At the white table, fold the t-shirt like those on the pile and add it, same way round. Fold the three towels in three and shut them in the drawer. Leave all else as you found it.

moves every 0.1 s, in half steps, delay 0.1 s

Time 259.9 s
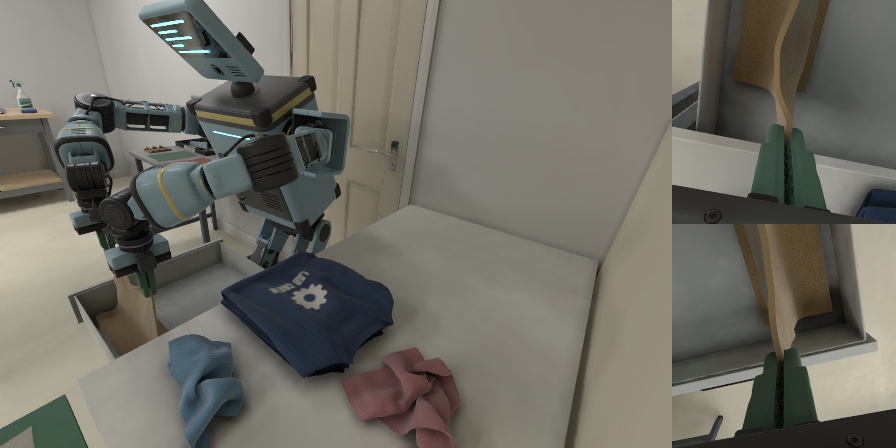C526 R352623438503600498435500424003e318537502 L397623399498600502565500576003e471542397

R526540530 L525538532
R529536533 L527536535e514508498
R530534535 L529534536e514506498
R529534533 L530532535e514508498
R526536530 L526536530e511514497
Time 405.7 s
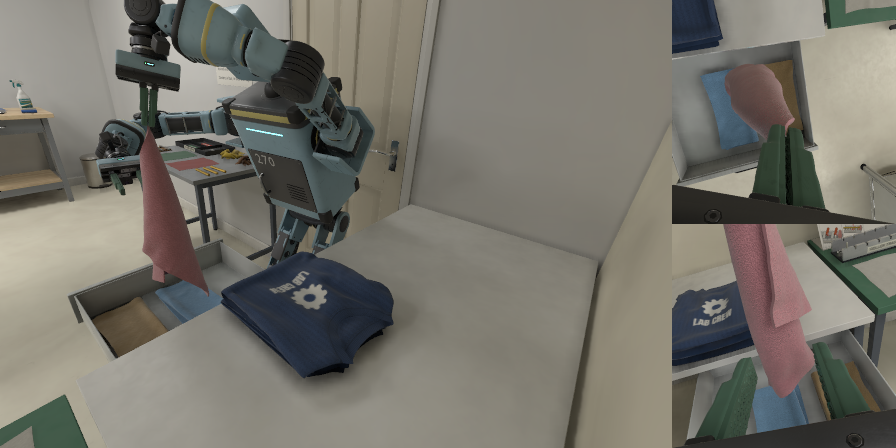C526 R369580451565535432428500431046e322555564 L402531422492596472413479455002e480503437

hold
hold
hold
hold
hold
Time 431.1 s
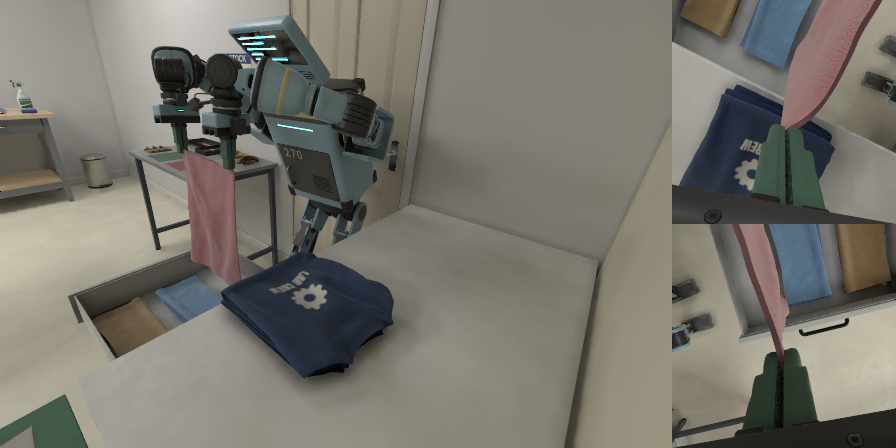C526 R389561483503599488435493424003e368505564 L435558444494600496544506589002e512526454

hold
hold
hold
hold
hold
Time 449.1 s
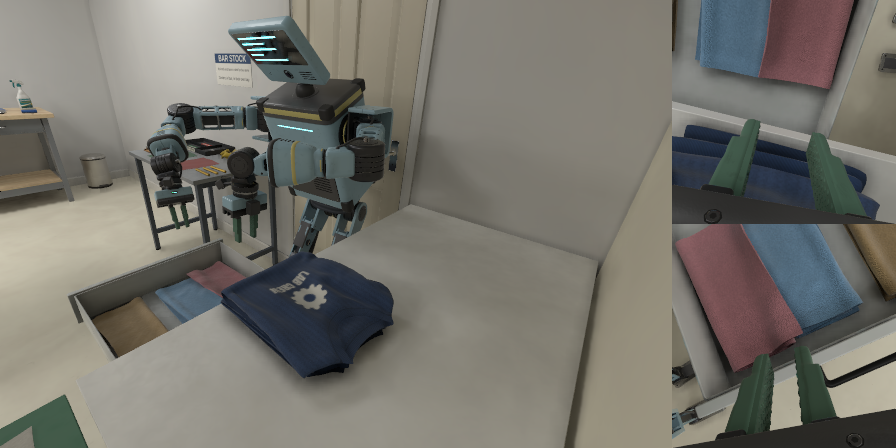C526 R377625488531585458420500440019e346550582 L441608448492600496563508577039e523551449

R482500533474518484495 L543454531494506506500
R484508535474518484500 L547460532496506504500
R484508535475518485500 L549460534494506506503
R484512535476516487500 L549466534494506506500
R486514532476516489493 L546470531496506504500
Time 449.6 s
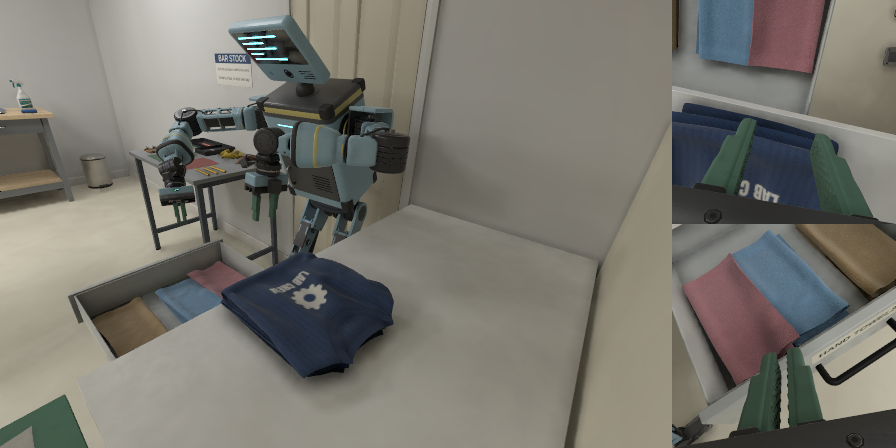C526 R373626498534567434411500454008e344556603 L453597457486599491567516572045e537545449

R489514527480514491500 L538476525497506503500
R491510520485510493500 L529484519497504503500
R494506511 L517494509
R498502504
L500500500
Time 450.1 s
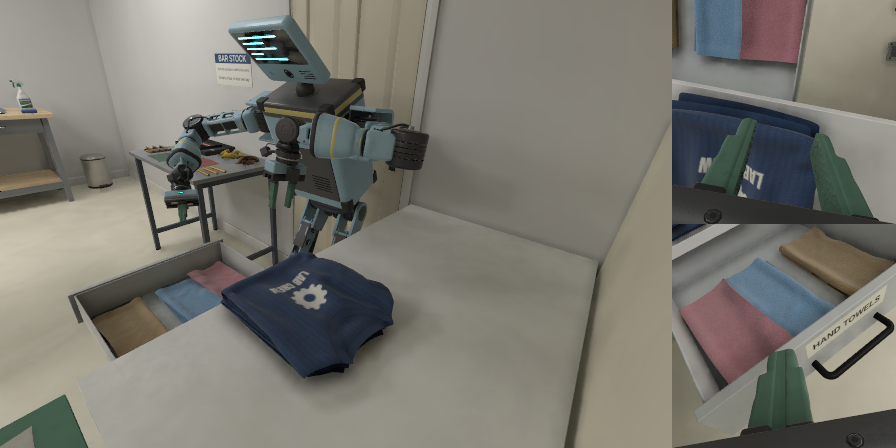C526 R370628504531553421407500463000e345565616 L462591463482598488569521569045e547543451

hold
R500502500
R497514503
R497528506
R497546508
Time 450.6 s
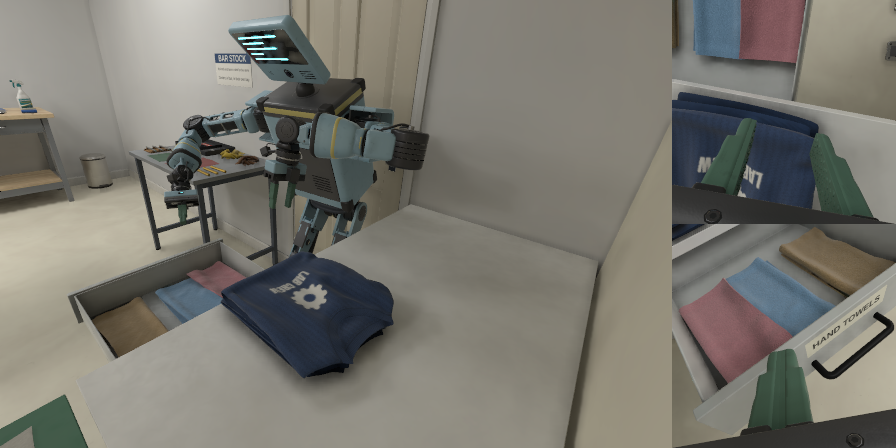C526 R370630504531553421407500463000e346566616 L463591463483598488569521569045e547543451

R497560508
R500568508
R501568504
R503568500
R507568496
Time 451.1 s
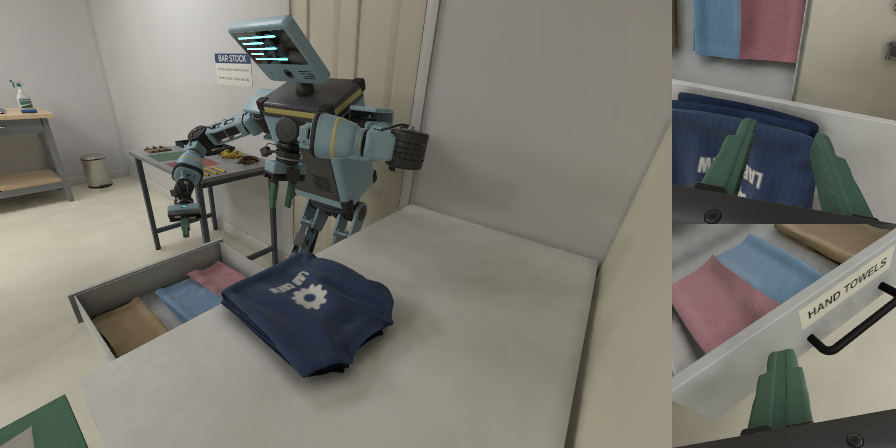C526 R369645506532553421407500463000e349578616 L462591463483598488569521569045e547543451

R516562491
R523552484
R527534479
R525518479
R519506482
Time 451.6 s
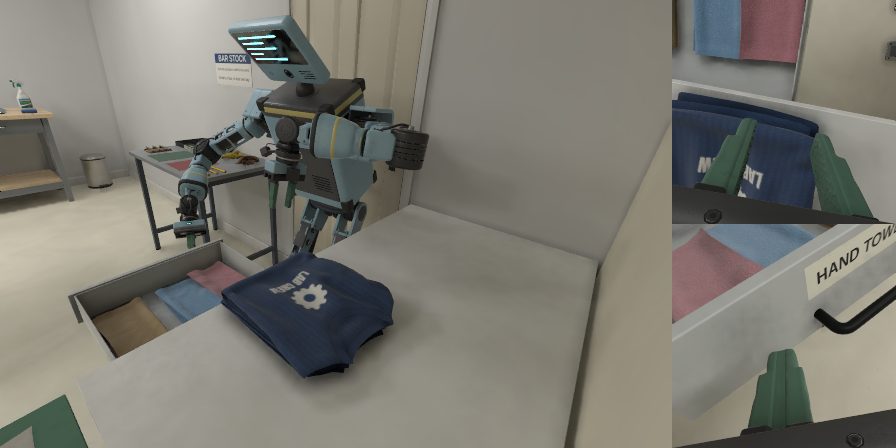C526 R374660503532553421407500463000e355590612 L462591463483598488569521569045e547543451

R516502485
R516502488
R516500488
R519500485
R522498479
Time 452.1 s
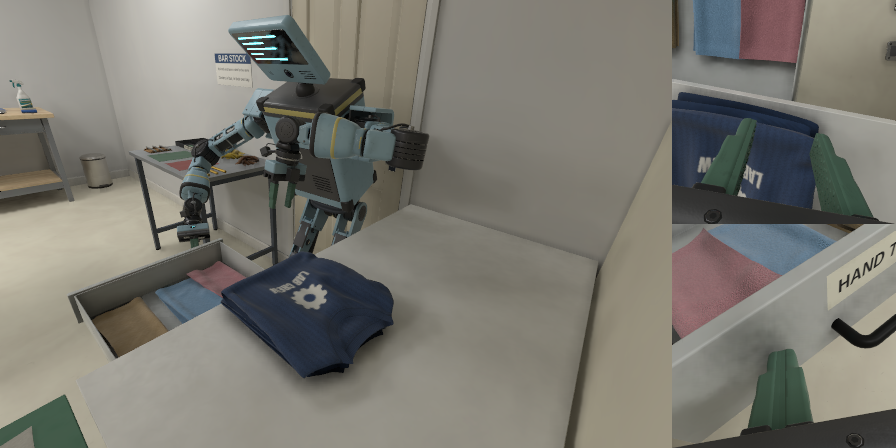C526 R379661499532553421407500463000e355591607 L462591463483598488569521569045e547543451

R532498473
R541498464
R548498457
R555498453
R558498451
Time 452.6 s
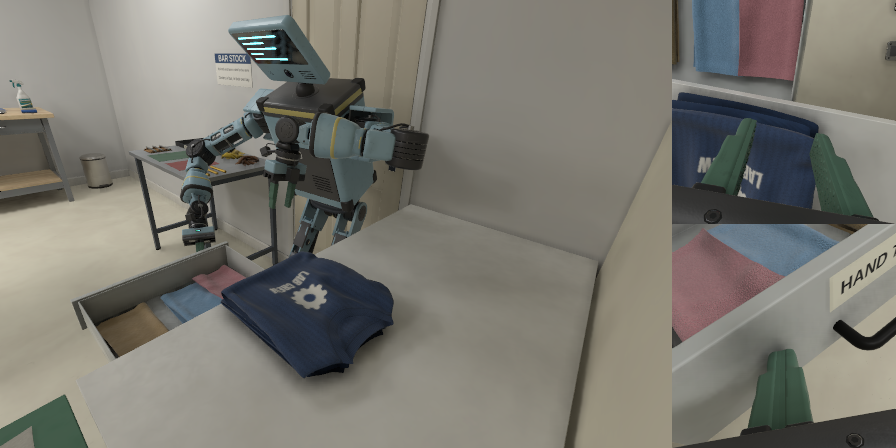C526 R387661491531553421407500463000e353587596 L462591463483598488569521569045e547543451

R558498451
R558496451
R558496451
R558496451e527500438
R558496451497500500500e528504443
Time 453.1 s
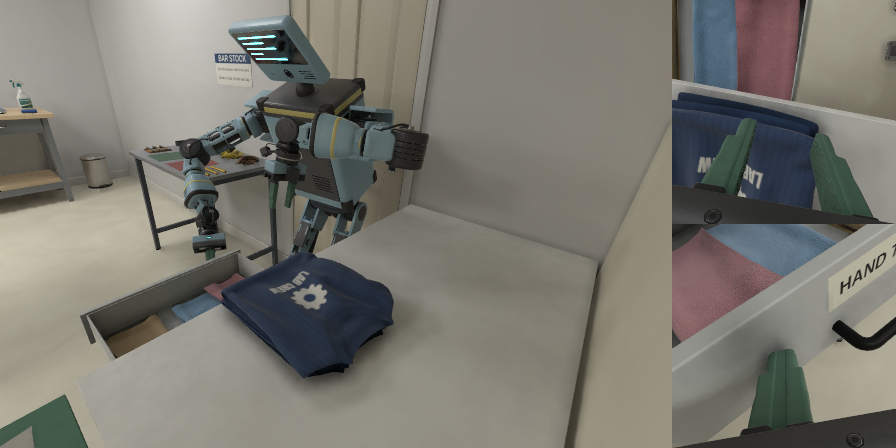C526 R402661479531554421407500463000e357583575 L462591463483598488569521569045e547543451

R556496452e533502441
R556496452e535500442
R558496451e538500444
R559498452e542502446
R558498453e545502449
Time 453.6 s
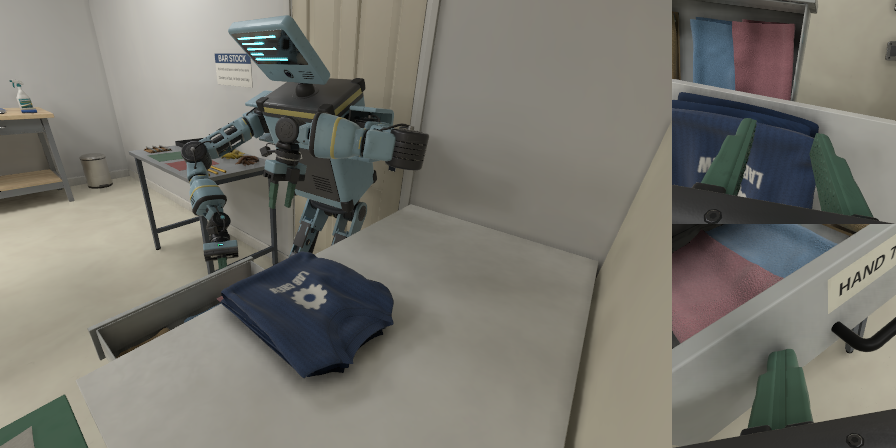C526 R416661467531553421407499464000e366583559 L462591463483598488569521569045e547544451

R558498453e546504453
R558498453
R556498452
R556498452
R555498453
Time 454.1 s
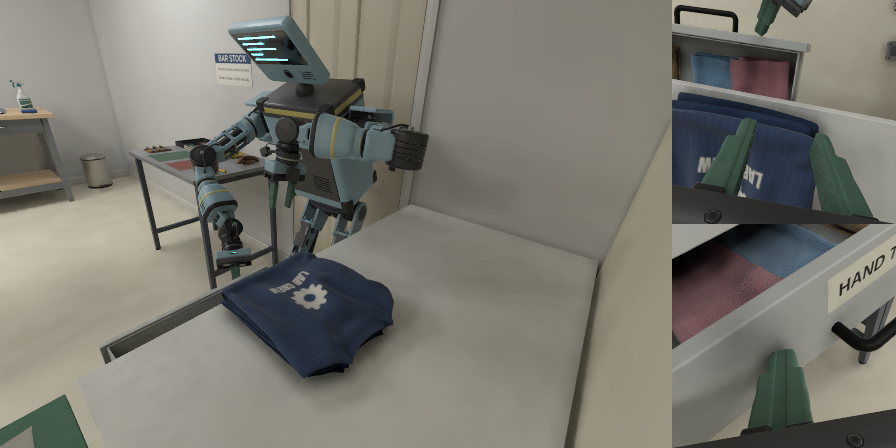C526 R431661454531553421407499463000e379583546 L462591463483598488569521569045e547544451

R549498459
R542498466
R535498473
R527498479
R520498484
